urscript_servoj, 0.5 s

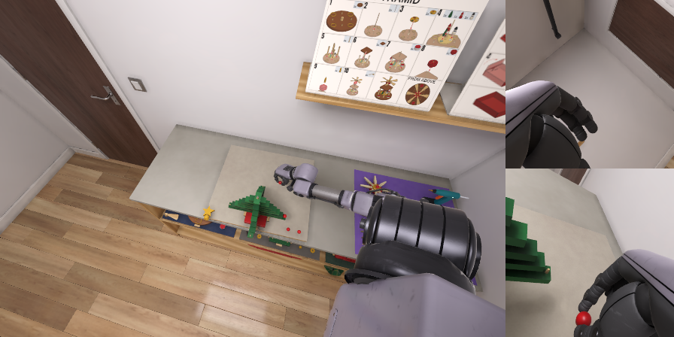R joints -24 37 81 21 -24 28, 315 -555 147, 0 0 -100, 94 -33 0, 5, tips 15 32 124, 22 60 126, 5 44 68, -12 41 61, -27 39 55. L joints -14 9 135 0 -40 0, 478 295 495, 69 8 -72, -73 12 -68, 42, tips 15 -18 124, 23 -76 125, 5 -75 125, -13 -76 122, -34 -76 109. Torso joints 795. Base. Head -60 58. Camera 194 -60 1045, 27 -46 -84, -87 -50 0
servoj([-0.4108, 0.6389, 1.4101, 0.3631, -0.4162, 0.4814]) # right
rq_move(242) # right
set_thumb([0.015, 0.032, 0.124]) # right
set_index([0.022, 0.060, 0.126]) # right
set_middle([0.005, 0.044, 0.068]) # right
set_ring([-0.012, 0.041, 0.061]) # right
set_little([-0.027, 0.039, 0.055]) # right
servoj([-0.2481, 0.1495, 2.3505, -0.0024, -0.7035, 0.0023]) # left
rq_move(143) # left
set_thumb([0.015, -0.018, 0.124]) # left
set_index([0.023, -0.076, 0.125]) # left
set_middle([0.005, -0.075, 0.125]) # left
set_ring([-0.013, -0.076, 0.122]) # left
set_little([-0.034, -0.076, 0.109]) # left
set_torso([0.795])
set_base([0.000, 0.000, 0.0000])
set_head([-1.0513, 1.0059])

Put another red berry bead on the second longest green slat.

servoj([-0.2016, 0.6270, 1.3329, 0.8795, -0.5508, -0.3238]) # right
rq_move(255) # right
set_thumb([0.016, 0.038, 0.123]) # right
set_index([0.022, 0.054, 0.124]) # right
set_ring([-0.011, 0.041, 0.061]) # right
set_index([0.023, -0.075, 0.125]) # left
set_ring([-0.014, -0.076, 0.122]) # left
set_base([0.000, 0.000, -0.0001])
